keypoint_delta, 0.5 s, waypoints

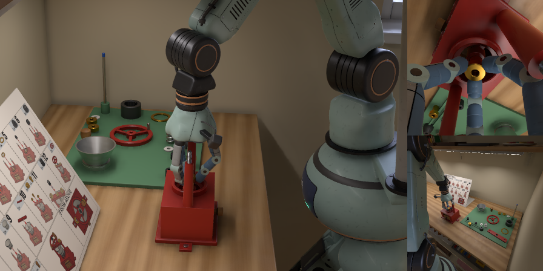R -2 580 1013, 1 100 1, -100 1 1, 18, tips 0 -17 146, 16 8 145, -14 8 146. Base. Camera 692, 2 44 90, 100 -4 0

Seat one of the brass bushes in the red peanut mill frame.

R499503500508500499494500499t500496500i503502500m497502500 B500500500
